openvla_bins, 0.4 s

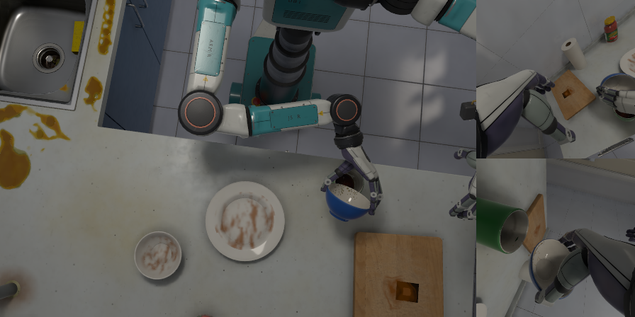R 268 95 983, -34 88 32, 91 39 -11, 93, tips 15 -13 120, 21 109 116, 4 108 122, -12 105 119, -29 99 100. L 426 50 783, -1 16 99, 13 -98 16, 93, tips 15 10 122, 21 -103 119, 4 -105 123, -13 -106 119, -28 -102 98. Camera 1157, 1 -16 -99

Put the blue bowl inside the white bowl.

76 159 121 167 155 161 251 128 128 128 128 128 128 128 128 128 128 128 128 128 128 128 128 128 128 128 128 128 255 128 128 128 128 128 128 128 128 128 128 128 128 128 128 128
